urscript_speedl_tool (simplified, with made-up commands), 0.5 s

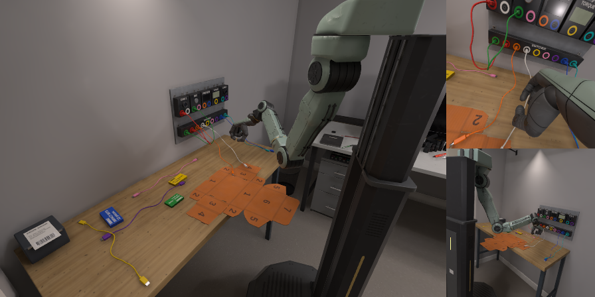R 77 553 1193, -24 95 -22, -67 0 74, 4, tips 22 40 129, 24 73 131, 8 52 89, -14 48 79. Base. Camera 689, 0 45 89, 100 0 0

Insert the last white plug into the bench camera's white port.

speedl(in_tool([-0.055, -0.068, 0.114, 0.39, 0.15, -0.99]), a=5)
rq_move(246)
set_thumb([0.000, 0.000, 0.000])
set_index([0.000, 0.000, 0.000])
set_middle([0.000, 0.000, 0.000])
set_ring([0.000, 0.000, 0.000])
set_base([0.000, 0.000, 0.000])
